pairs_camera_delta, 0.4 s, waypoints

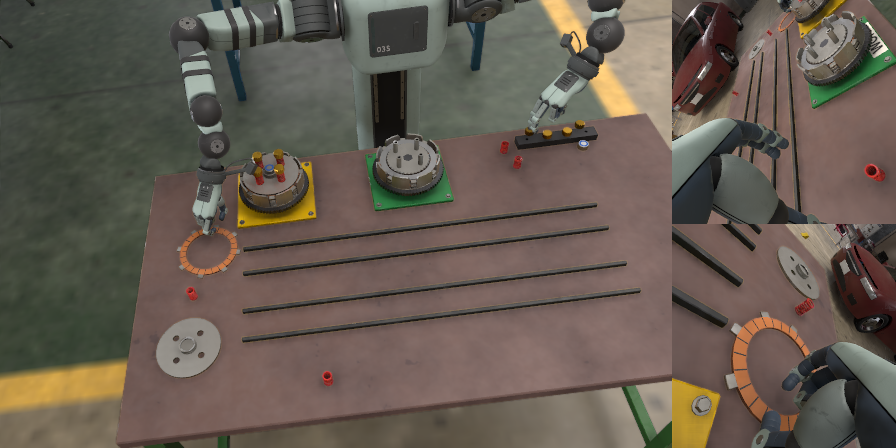R -279 5 1352, 9 62 78, -36 75 -55, 14, tips 14 21 91, 14 58 92, 5 37 62, -8 34 56. L 470 -234 1272, 8 62 78, 83 -47 30, 75, tips 13 5 104, 20 -83 105, 5 -83 105, -8 -34 55. Base. Camera 1052, -9 -62 -78

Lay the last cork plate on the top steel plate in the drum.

R: position x=+3 y=+19 z=+25 rotation rx=+0.0 ry=+0.0 rz=+0.0 grip=-1 thumb thumb_x=+0 thumb_y=+1 thumb_z=+0 index index_x=+0 index_y=+0 index_z=+0 middle middle_x=+0 middle_y=+0 middle_z=+0 ring ring_x=+0 ring_y=-1 ring_z=+0 | L: position x=+0 y=+0 z=+0 rotation rx=+0.1 ry=+0.0 rz=+0.0 thumb thumb_x=+0 thumb_y=+0 thumb_z=+0 index index_x=+0 index_y=+0 index_z=+0 middle middle_x=+0 middle_y=+0 middle_z=+0 ring ring_x=+0 ring_y=+0 ring_z=+0 | base forward=+0 left=+0 turn_left=+0.0
